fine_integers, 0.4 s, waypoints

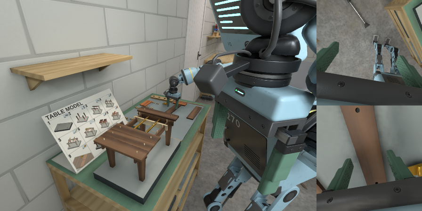R 186 -653 45, 0 0 -100, 69 -73 0, 65. L 400 318 440, 0 0 -100, 0 -100 0, 110. Base. Camera 573 490 621, -21 -88 -43, -97 22 1
18624,-65297,4535,-29178,-11632,-21,6503,40004,31819,43985,31383,51,-24,11000,0,0,0

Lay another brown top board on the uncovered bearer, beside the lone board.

18624,-65297,2535,-29176,-11580,-9,6503,40044,31787,43946,31394,45,-4,11000,4,1,1
